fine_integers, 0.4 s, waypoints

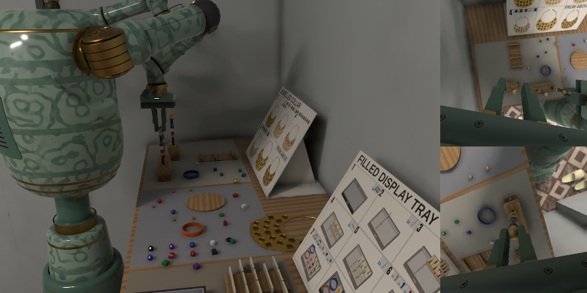R 347 2 186, -1 0 -100, -68 73 1, 15. L 557 124 408, 19 -34 -92, -86 -50 0, 26. Base. Camera -505 -1140 591, 67 67 -32, 70 -71 -4
34688,161,18624,11468,-29168,-51,1506,55699,12411,40798,25138,-14416,5047,2640,0,0,0

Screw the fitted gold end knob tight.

34673,172,18602,10456,-29540,-59,760,55698,12409,40796,25140,-14418,5046,2640,4,1,3
